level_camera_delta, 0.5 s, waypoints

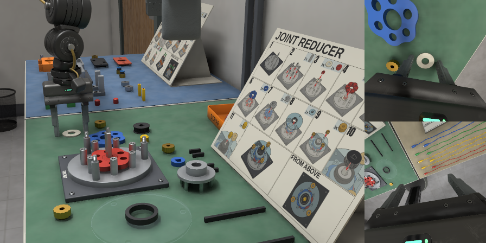R -9 28 304, 0 100 0, 15 0 -99, 110. L -269 386 1004, 0 100 0, -95 0 -32, 57. Base. Camera 398, 0 34 94, 100 -1 0

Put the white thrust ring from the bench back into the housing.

R500500500 L500499500500500500446 B500500500
